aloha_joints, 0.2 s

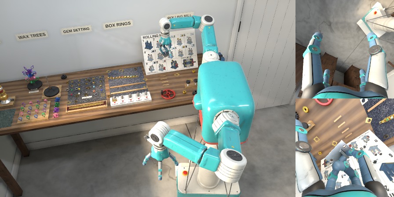R joints 91 113 -78 111 -69 95 -95, 329 -506 224, 0 1 -100, 40 -92 -1, 70, tips 0 -101 104, 12 0 123, 0 -17 79, -2 0 118. L joints 124 104 -108 117 -68 92 -57, 348 431 227, 0 0 -100, 0 -100 0, 126, tips 0 73 123, 73 0 123, 0 -73 123, -73 0 123. Torso joints 416. Base. Camera 319 1126 1252, 7 -74 -67, -100 -5 -5
[2.165, 1.819, -1.892, 2.048, -1.186, 1.607, -0.992, 1.00, 0.000, 0.073, 0.123, 0.073, 0.000, 0.123, 0.000, -0.073, 0.123, -0.073, 0.000, 0.123, 1.585, 1.972, -1.354, 1.941, -1.200, 1.662, -1.656, 0.55, 0.000, -0.101, 0.104, 0.012, 0.000, 0.123, 0.000, -0.017, 0.079, -0.002, 0.000, 0.118, 0.416, 0.000, 0.000, 0.000]

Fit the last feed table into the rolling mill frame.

[2.164, 1.819, -1.892, 2.047, -1.186, 1.606, -0.993, 1.00, 0.000, 0.073, 0.123, 0.073, 0.000, 0.123, 0.000, -0.073, 0.123, -0.073, 0.000, 0.123, 1.585, 1.970, -1.353, 1.939, -1.200, 1.664, -1.656, 0.55, 0.000, -0.100, 0.104, -0.004, 0.000, 0.114, 0.000, -0.018, 0.080, 0.014, 0.000, 0.104, 0.416, -0.063, 0.001, -0.013]
